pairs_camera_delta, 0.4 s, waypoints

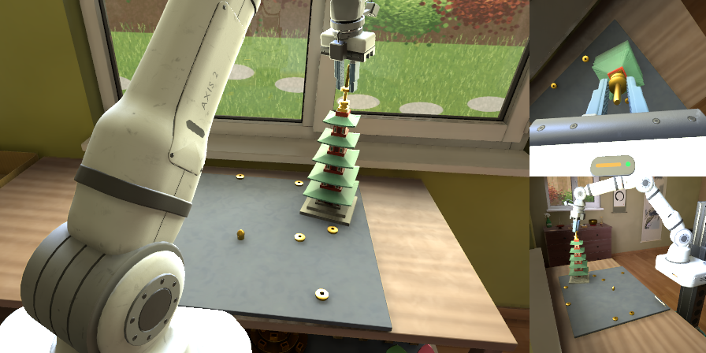R 194 -217 822, 14 75 64, 73 36 -58, 24. Base. Camera 600, 2 -86 -51

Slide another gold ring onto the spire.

position x=-1 y=+20 z=+11 rotation rx=+0.1 ry=+0.0 rz=+0.0 grip=-3 | base forward=+0 left=+0 turn_left=+0.0
